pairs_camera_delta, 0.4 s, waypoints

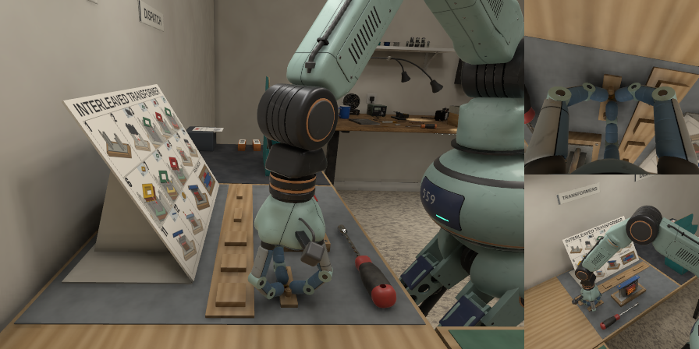R 33 167 471, -4 95 32, -95 -13 29, 12, tips 0 -14 133, 12 7 132, -12 7 132. Base. Camera 311, 3 -95 -31

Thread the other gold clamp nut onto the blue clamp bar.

grip=-9 thumb thumb_x=+0 thumb_y=+0 thumb_z=+0 index index_x=-6 index_y=-4 index_z=+0 middle middle_x=+6 middle_y=-4 middle_z=+0
